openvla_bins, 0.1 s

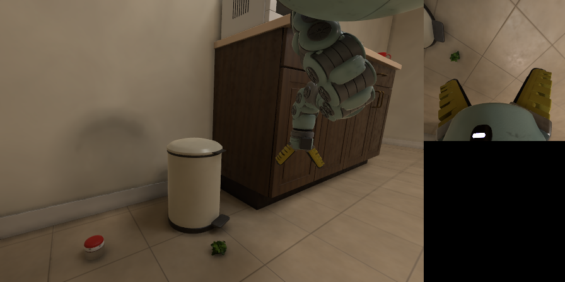R 293 84 673, -3 98 19, 99 6 -16, 87. Camera 557, 3 -98 -20

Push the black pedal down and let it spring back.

128 135 129 128 128 128 254
